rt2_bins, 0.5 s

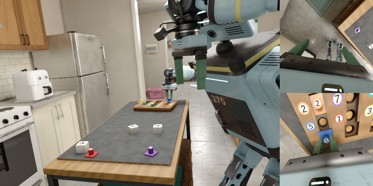R 82 -736 908, 5 -4 -100, 77 -63 7, 21. L 421 264 1188, 0 0 -100, 0 -100 0, 110. Base. Camera 691 778 1275, -23 -96 -18, -96 25 -10

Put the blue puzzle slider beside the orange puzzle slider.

0 130 127 120 137 138 129 221 128 128 128 128 128 128 0 128 128 128
